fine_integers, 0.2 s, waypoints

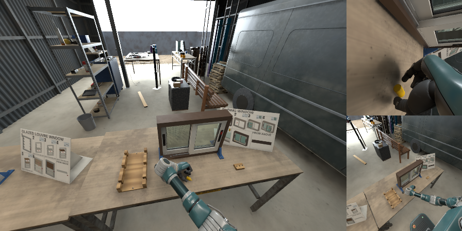R 497 -155 20, -38 -46 -80, 78 -63 0, 20, tips 15 22 124, 15 72 125, 7 44 74, -9 40 66, -21 39 59. Base. Head -8 35. Camera 141 -14 749, 81 -11 -58, -14 -99 0
49681,-15528,1992,24833,11841,-8291,2045,1493,2227,12415,1527,7161,12542,651,4384,7412,-947,3997,6605,-2094,3892,5949,0,0,0,-1410,6101

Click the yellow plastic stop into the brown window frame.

49826,-15430,1860,23889,11517,-9623,2049,1560,2214,12416,1521,7177,12538,645,4318,7365,-949,4003,6606,-2073,3884,5953,-3,4,-1,-1396,6107
